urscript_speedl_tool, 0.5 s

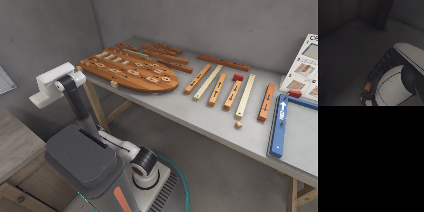R -742 1388 636, -15 93 -32, -91 0 41, 21, tips 22 37 176, 22 96 178, 9 62 106, -14 57 94, -31 56 84. Base. Camera 1409, -1 69 73, 100 1 0

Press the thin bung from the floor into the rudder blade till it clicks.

speedl(in_tool([0.000, -0.002, 0.000, 0.00, 0.02, 0.02]), a=5)
rq_move(231)
set_thumb([0.000, 0.013, 0.000])
set_index([0.002, -0.012, 0.000])
set_middle([0.000, 0.000, 0.000])
set_ring([0.000, 0.000, 0.000])
set_little([0.000, 0.000, 0.000])
set_base([0.000, 0.000, 0.000])
